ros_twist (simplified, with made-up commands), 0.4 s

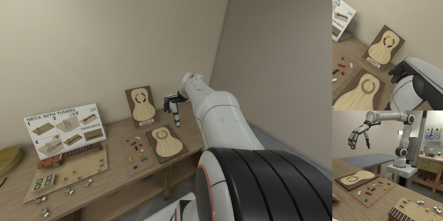R 517 -152 280, 0 0 -100, 100 0 0, 129, tips 21 -15 175, 27 148 177, 5 122 175, -18 130 174, -39 139 150. Base. Camera 20 118 726, 74 -35 -58, -43 -90 0

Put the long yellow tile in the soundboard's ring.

twist: {linear: {x: 0.000, y: 0.000, z: 0.000}, angular: {x: 0.00, y: 0.00, z: 0.00}}
gripper: {position: 0.099}
thumb: {thumb_x: 0.000, thumb_y: 0.000, thumb_z: 0.000}
index: {index_x: -0.004, index_y: 0.000, index_z: -0.003}
middle: {middle_x: 0.007, middle_y: -0.075, middle_z: -0.130}
ring: {ring_x: 0.007, ring_y: -0.100, ring_z: -0.166}
little: {little_x: 0.019, little_y: -0.163, little_z: -0.167}
cmd_vel: {linear: {x: 0.000, y: 0.000}, angular: {z: 0.000}}
